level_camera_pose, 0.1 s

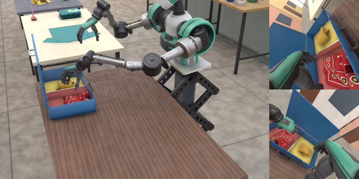R -284 663 1758, -1 100 1, -94 0 -33, 84, tips 15 -3 124, 21 96 125, 4 96 125, -12 97 121, -28 97 106. L -369 837 1523, -31 91 -27, 67 1 -75, 76, tips 15 -1 124, 21 -92 125, 4 -93 125, -13 -93 122, -28 -93 108. Base. Camera 960, -1 50 87, 100 2 0
R429666689499600501406500467084t500500500i500500500m500500500r500500500l500500500 L408709631469591473567501425076t500500500i500500500m500500500r500500500l500500500 B500500500

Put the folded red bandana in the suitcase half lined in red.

L407717630468591473565500424076l500499499
